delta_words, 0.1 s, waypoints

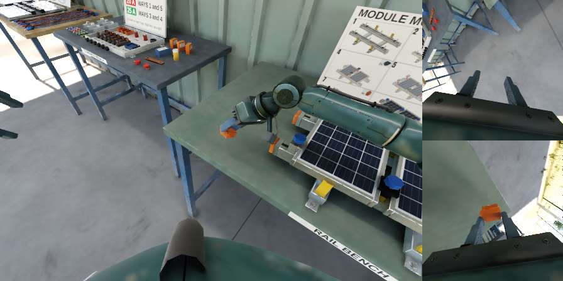R 57 398 444, -57 77 28, -77 -39 -50, 39. L -390 241 293, -5 86 51, 6 51 -86, 54. Base. Head -6 46. Camera 505, 0 72 70, 100 0 0

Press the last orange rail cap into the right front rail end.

R right 59 up 22 near 35 tipnear 19 cw 20 tipleft 10 close 39 L down 1 tipaway 0 B500500500 E501500
